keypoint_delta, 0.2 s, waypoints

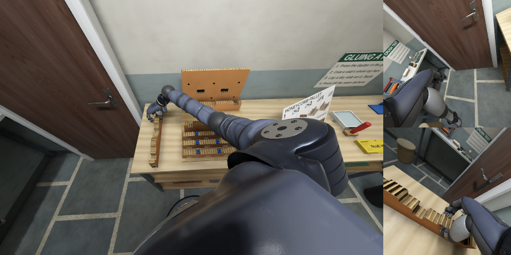R -219 631 493, 2 100 -4, -100 1 -5, 25, tips 15 28 124, 24 67 125, 7 67 125, -10 42 56, -22 41 51. L -534 468 -66, 0 100 0, 61 0 -79, 96, tips 15 12 123, 21 -106 124, 4 -106 125, -13 -107 122, -28 -104 102. Base. Head -38 55. Camera 724, 0 82 57, 100 0 0

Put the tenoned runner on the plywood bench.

R500502499485501499515500501t502518494i499491498m499490497r500500500l500500500 L500500500 B500500500
